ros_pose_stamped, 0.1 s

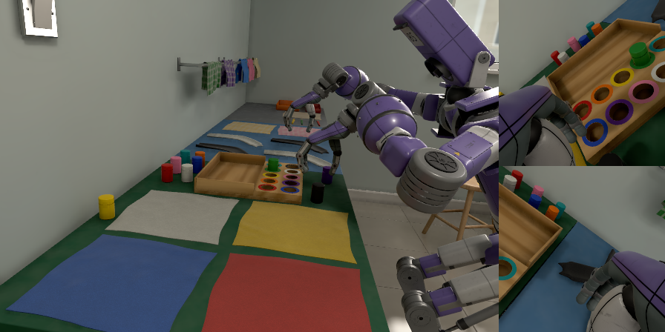R 595 -172 134, 1 0 -100, 99 12 1, 50, tips 15 14 124, 21 79 126, 4 79 125, -12 80 122. L 483 194 100, 0 0 -100, -100 0 0, 54, tips 15 -13 124, 21 -81 125, 4 -82 125, -12 -82 122. Base. Camera 420 1154 385, 25 -92 -29, -96 -27 6
right_pose: {position: {x: 0.5948, y: -0.1718, z: 0.1340}, orientation: {x: 0.661, y: 0.750, z: 0.002, w: 0.002}}
right_gripper: {position: 0.0499}
right_thumb: {thumb_x: 0.0150, thumb_y: 0.0140, thumb_z: 0.1240}
right_index: {index_x: 0.0210, index_y: 0.0788, index_z: 0.1255}
right_middle: {middle_x: 0.0041, middle_y: 0.0791, middle_z: 0.1254}
right_ring: {ring_x: -0.0125, ring_y: 0.0799, ring_z: 0.1218}
left_pose: {position: {x: 0.4832, y: 0.1941, z: 0.0996}, orientation: {x: 0.707, y: -0.707, z: 0.000, w: 0.000}}
left_gripper: {position: 0.0537}
left_thumb: {thumb_x: 0.0152, thumb_y: -0.0126, thumb_z: 0.1245}
left_index: {index_x: 0.0209, index_y: -0.0809, index_z: 0.1252}
left_middle: {middle_x: 0.0041, middle_y: -0.0817, middle_z: 0.1253}
left_ring: {ring_x: -0.0123, ring_y: -0.0822, ring_z: 0.1216}
base: {forward: 0.0000, left: 0.0000, turn_left: 0.000}

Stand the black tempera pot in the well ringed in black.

right_pose: {position: {x: 0.5877, y: -0.2072, z: 0.1386}, orientation: {x: 0.665, y: 0.747, z: 0.000, w: 0.002}}
right_gripper: {position: 0.0494}
right_thumb: {thumb_x: 0.0150, thumb_y: 0.0141, thumb_z: 0.1240}
right_index: {index_x: 0.0209, index_y: 0.0790, index_z: 0.1255}
right_middle: {middle_x: 0.0041, middle_y: 0.0792, middle_z: 0.1254}
right_ring: {ring_x: -0.0124, ring_y: 0.0795, ring_z: 0.1218}
left_pose: {position: {x: 0.4811, y: 0.1890, z: 0.0933}, orientation: {x: 0.707, y: -0.707, z: 0.000, w: 0.000}}
left_gripper: {position: 0.0543}
left_thumb: {thumb_x: 0.0153, thumb_y: -0.0123, thumb_z: 0.1245}
left_index: {index_x: 0.0209, index_y: -0.0810, index_z: 0.1251}
left_middle: {middle_x: 0.0041, middle_y: -0.0819, middle_z: 0.1253}
left_ring: {ring_x: -0.0124, ring_y: -0.0821, ring_z: 0.1216}
